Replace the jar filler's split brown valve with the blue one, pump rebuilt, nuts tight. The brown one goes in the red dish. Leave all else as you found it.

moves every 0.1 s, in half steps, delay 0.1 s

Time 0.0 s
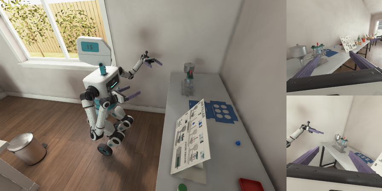C537 R476650470575507566567492426128e397714412 L531650580550507414414489449128e448702629

hold
R500496500 L500496500
R500488500e500488500 L500488500e500488500
R500476500e497474501 L500474500e498474499
R500464500e499464502 L500464500e500462500
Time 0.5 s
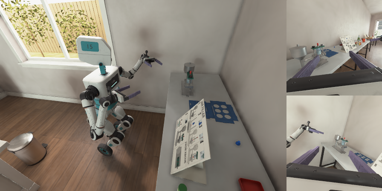C537 R476648470575507566567492426128e398713411 L531648580550507414414489449128e448701629

R500454500e505456496 L500456500e502456501
R500448500e510450492 L500450500e504452505
R500454500e505454496 L500452500e503456502
R500460500e500460500 L500458500e500460500
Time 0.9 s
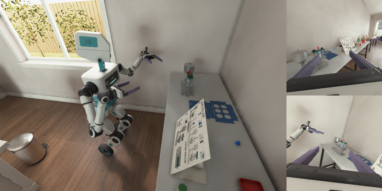C537 R476638470575507566567492426128e399703410 L531638580550507414414489449128e448691629

R500460500e499462502 L500462500e498462499
R500458500e500460500 L500460500e500460500
R500462500e496462502 L500462500e498462499
R500460500e499460502 L500460500e500460500
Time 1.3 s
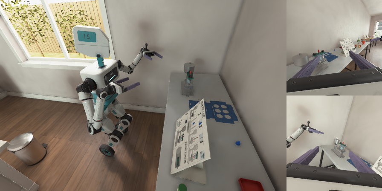C537 R476629470575507566567492426128e399694410 L531629580550507414414489449128e448682629

R500458500e500460500 L500458500e500460500
R500460500e500460500 L500460500e500460500
R500462500e499462502 L500462500e500460500
R500462500e499462502 L500462500e498462499
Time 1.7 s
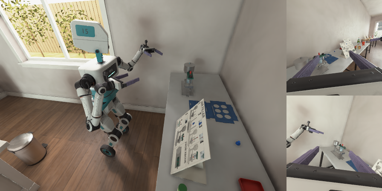C537 R476620470575507566567492426128e399685410 L531620580550507414414489449128e448673629

R500460500e500460500 L500460500e500460500
R500462500e497462501 L500462500e500462500
R500468500e492466505 L500468500e498466496
R500480500e488478509 L500480500e496476495
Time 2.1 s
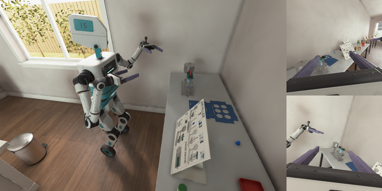C537 R476611470575507566567492426128e399676411 L531612580550507414414489449128e448664629

hold
hold
hold
hold
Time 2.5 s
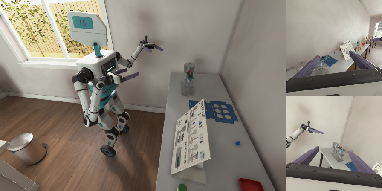C537 R476610470575507566567492426128e397674412 L531610580550507414415489449128e448661629

hold
R490488478495502504500 L498498473500508500500
R478474456491504506500 L494500442501518498500
R462462439486504510500 L486504416501526498500
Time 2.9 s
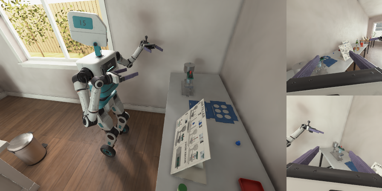C537 R473607466575511565566491425128e397669407 L530610573544507411411490455128e450660629

R447454434484504514500 L478512402499534497500
R431450441482502517500 L472524401498538499500
R423450453483500520500 L468534407496536502500
R425454470483498527500 L461544419492536505500
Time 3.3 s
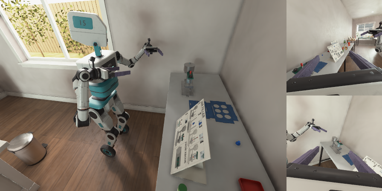C537 R461598454575526561565489425128e396654394 L526614554522507403403490477128e454660627

R431462486483498532500 L455552428490536505500
R452470498484500530500e481378467 L454558441488532509500
R473478509485504528500e502392482 L451558453486528510500
R489484517485508528500e540402496 L446558462483524513500
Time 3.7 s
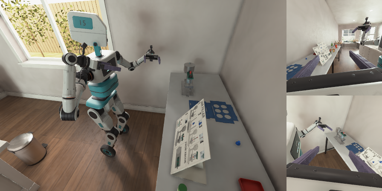C537 R449590451566549557567495426128e390627383 L516626540497499400401484503128e456666619

R500484523485512528500e565404512 L441560466478522517500
R510488530485518528500e557400519 L436558474475520518500
R518494532485522524500e536402522 L433554482474518519500
R526502530487526520500e523414524 L429546489475514522500
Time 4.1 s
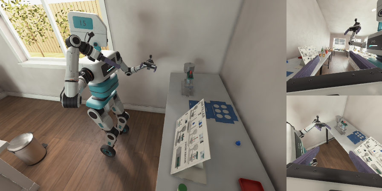C537 R450588458558571540557500418128e402600386 L500640533481477405407473525128e443680608

R534508528488528519500e518420528 L428540495474510524500
R544516525489532517500e516426531 L428532503473506525500
R551522520492534514500e521442531 L426524509473502525500
R562532510493534507500e518456528 L425514510475500525500
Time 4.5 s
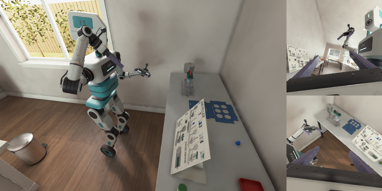C537 R459591463554582520535499406128e407583393 L484647533484454413415462536128e420686601

R573542500495534504500 L428506514475498525500
R579552486498534499500 L429494520474496526500
R584560474499530494500 L430484522476496527500
R581564463501522491500 L430470525476496527500
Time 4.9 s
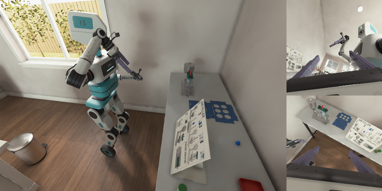C537 R476602460556583503510497401128e413582397 L468646537499436423422452541128e394682595

R577566456503516488500 L433456529476494527500
R569570449505508484500 L437438529477494526500
R561574446504500482500 L442424530477494526500
R545566450503496480500 L454426525480496521500
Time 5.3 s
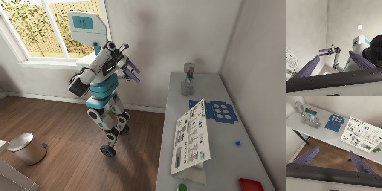C537 R492617450564577501502499400128e411595391 L454633543518426435431444546128e369667589

R529552461504492482500 L470438519484498514500
R514532478503492488500 L484462511490500508500
R505512491 L493486503
L499498502
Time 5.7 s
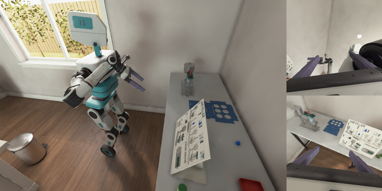C537 R495625444570571505506501400128e404603386 L450624546524423441435442549128e361657586

hold
hold
B500500503
B500500510
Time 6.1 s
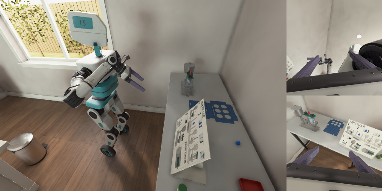C537 R496625444570571505506500400128e404603386 L450624546524423441435442549128e361657586

B500500520
B500500529
B500500537
B500500545
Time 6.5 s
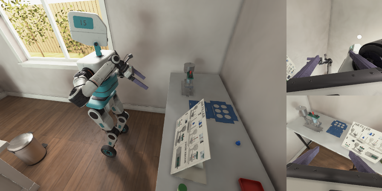C537 R501625452570571510513500401128e411603387 L448624550528423443431442544128e357657585

R501500503 B500500553
B500500560
L499500502 B500500566
B500500570
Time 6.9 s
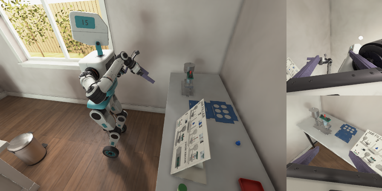C537 R512625475566571523533500405128e439603395 L441624561539423449424442530128e344657576

B500500574
B500500577
B500500579
B500500580
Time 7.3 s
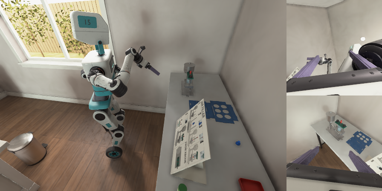C537 R519625501560571536551500414128e460603405 L431624570548423458420442514128e335657568

B500500580
B500500578
B500500575
R500500500 B500500572
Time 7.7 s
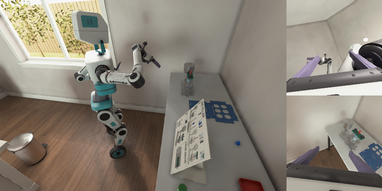C537 R519625532550571550570500429128e486603425 L418624579557423471419442494128e325657553

B500500567
B500500562
B500500555
B500500548
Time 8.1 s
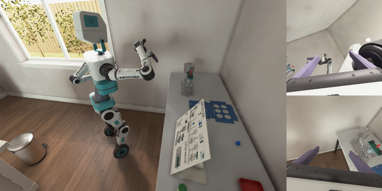C537 R514625561538571559584500446128e507603452 L404624583562423485422442476128e319657535

B500500540
R501500498 B500500532
B500500523
B500500514
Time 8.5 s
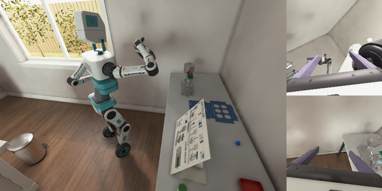C537 R509625572532571563589500455128e512603462 L398624584563423491425442469128e318657529

R499500497 L503500499
B506500499
B515500495
R505502503500500500500 B526500493
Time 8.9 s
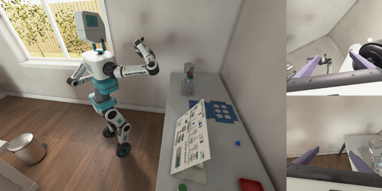C537 R509624574531571563590500456128e514603465 L398624585563423491425443468128e319658528

R505502503 B535500491
B543499488
B551499486
B557499484
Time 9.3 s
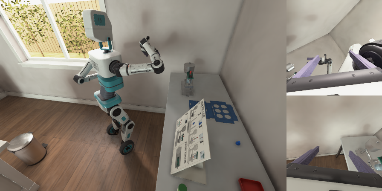C537 R524625580533571562588500453128e524603471 L414624595563423489424442470128e330657539

B561499482
B564499481
B567499481
B567499481
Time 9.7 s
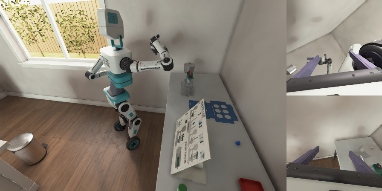C537 R550625590537571560585500448128e542603480 L440624611562423486422442475128e353658559

B566499482
B563499482
B558499483
B552499485
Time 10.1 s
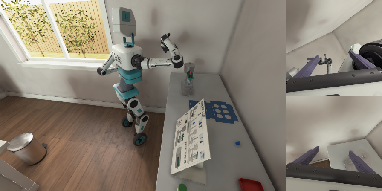C537 R576625598540571558582500443128e563603489 L468624625561423482421442479128e378658579

B546499487
B538500489
B529500492
B520500495
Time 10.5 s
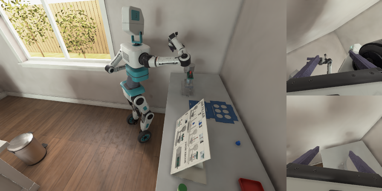C537 R595625603542571557580500440128e578603495 L487624634560423480420442482128e397658592

B510500497
B503500495
B499500486
B499500472
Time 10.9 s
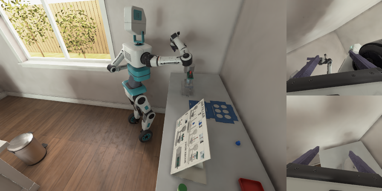C537 R598625603543571556579500439128e581603496 L492624636560423479420442484128e402658595

B500500459
R501500498 B501500448
B501500439
R499500497 B501500432
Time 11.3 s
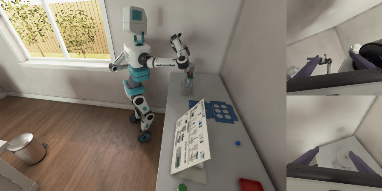C537 R601625585550571550570500429128e571603483 L500624632557423471418442495128e405658603

B500500428
B500500427
L500500500 B500500429
B500500433
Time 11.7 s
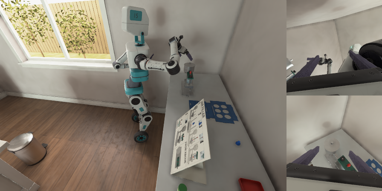C537 R600625556560571537553500415128e549603464 L512624625549423459419442513128e413658617

B500500440
B500500449
B500500461
R501500503 B500500474
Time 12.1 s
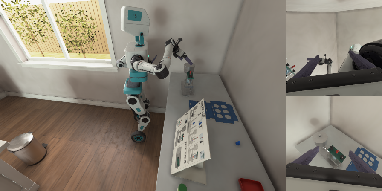C537 R595625534566571527537500407128e527603451 L520624617541423451423442527128e422658627

B500500487
R502500504 L499500502
R502500501
hold
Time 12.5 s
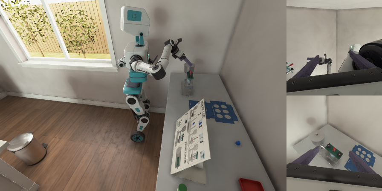C537 R594625530566571524534500406128e522603449 L522624615539423450424442529128e425657629

hold
R504506498503506507460
R507512497507512516460
R509516496508518521460
R511520493509522524500
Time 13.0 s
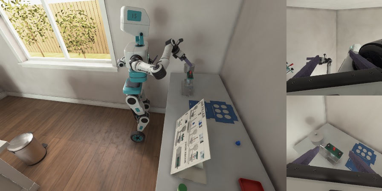C537 R595626530562575523528506404128e525603451 L521624615539423450424442529128e425657629

R511520493510522525460
R511520493510524525460
R512520491508524526460
R511520493506524525460
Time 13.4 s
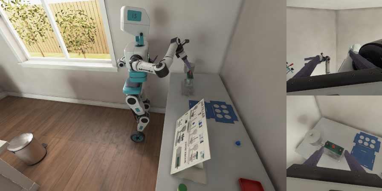C537 R597631528550585518508517402088e530602455 L521624615539423450424442529128e425657629

R511518493504526524460
R510518492504526524478
R510518492504526524500
R511518493502528523500
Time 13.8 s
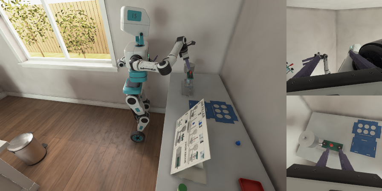C537 R600635526536592513485520403041e535601461 L521624615539423450424442529128e425657629

R511518493501528522500
R511518493499528521500
R510518492499528521500
R510516492499528521500
